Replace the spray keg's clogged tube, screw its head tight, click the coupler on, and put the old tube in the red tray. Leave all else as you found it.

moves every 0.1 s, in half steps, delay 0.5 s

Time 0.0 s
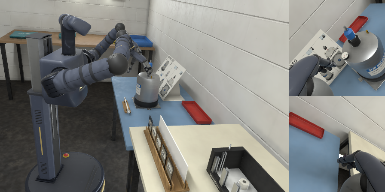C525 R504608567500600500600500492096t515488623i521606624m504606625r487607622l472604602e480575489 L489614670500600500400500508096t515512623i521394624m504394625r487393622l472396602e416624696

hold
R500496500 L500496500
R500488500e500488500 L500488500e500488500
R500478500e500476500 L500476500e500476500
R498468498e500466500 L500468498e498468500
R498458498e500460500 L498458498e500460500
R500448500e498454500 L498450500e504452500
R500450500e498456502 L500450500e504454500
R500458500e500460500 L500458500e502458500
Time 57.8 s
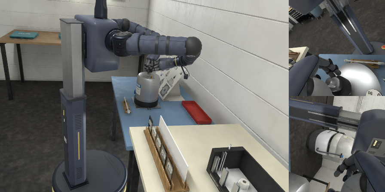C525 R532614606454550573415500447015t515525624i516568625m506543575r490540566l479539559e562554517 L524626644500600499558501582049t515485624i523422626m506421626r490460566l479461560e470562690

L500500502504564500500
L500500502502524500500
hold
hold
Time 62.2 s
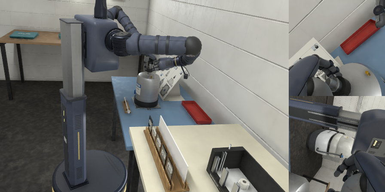C525 R532614606454550573415500447015t515525624i516568625m506543575r490540566l479539559e562553517 L523626644500600500403500477034t515478624i524429626m506429625r490458556l478458551e454542698

L500498500500398502500e551514449
L500500500500400502500
L500500500500432502500
L500500500500474502500
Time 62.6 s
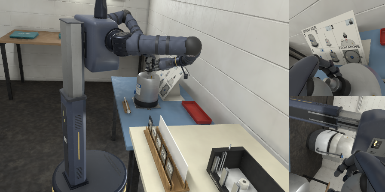C525 R532614606454550573415500447015t515525624i516568625m506543575r490540566l479539559e562553517 L524626644501600500448500415034t515478624i524430626m506429625r490458556l478458551e471546688

hold
hold
L500500500498502500500t503481495i499510497m500509497
L500498500498506500500t501492499i499504499m500504499
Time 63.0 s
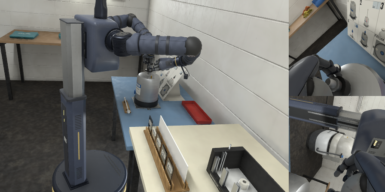C525 R532614606454550573415500447015t515525624i516568625m506543575r490540566l479539559e562553517 L524626644500600501518500402034t514478624i524430626m506429625r490458556l478458551e481551678

L500498500500516500500t500501500i500499500m500499500
L500500500500530500500t499502500i500498500m500498500e492484506
L500500500500562500500t499503500i500497500m500497500
L500500500500592500500t499503500i500496500m500496500
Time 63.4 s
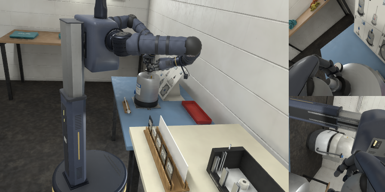C525 R532614606454550573416500447015t515525624i516568625m506543575r490540566l479539559e562553517 L524626644500600501523501403034t514478624i524430626m506429625r490458556l478458551e483552677

L498498500500606500500t500506500i500494500m500495500r500500503l501502502e449466545
L496500502500608500500t500504500r500501504l501503503
L498500500500608498500t501502500r500503504l500502505e425476557
L500500500498608500500m501499500r500501505
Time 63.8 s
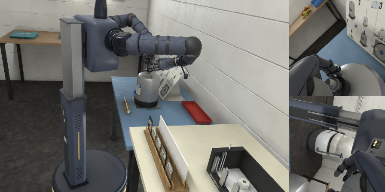C525 R532614606454550573415500447015t515525624i516568625m506543575r490540566l479539559e562553517 L524626644500600500504500400038t515480624i524428625m506427625r490458556l478458551e481550678

L500500500498610500500r500501504l501500503e413486551
L498500500498608498500r500499503l501500502
L498498500500596498500r500500502e442470521
L498500500500586500500r500500502l500500502
